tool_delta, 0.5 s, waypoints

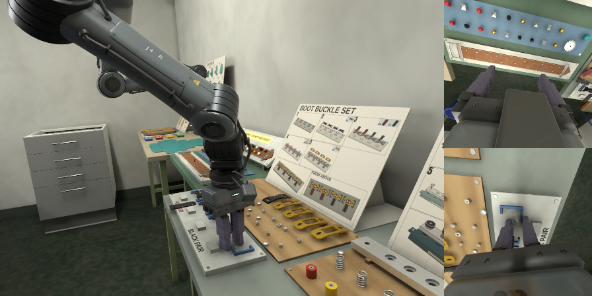R -1 304 539, 0 100 0, -83 0 -56, 22. L -103 128 1284, 0 100 0, 33 0 -94, 94. Base. Camera 1130, -1 20 98, 100 7 0

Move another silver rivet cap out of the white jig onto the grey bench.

R500500500500500500478 L500500500 B500500500
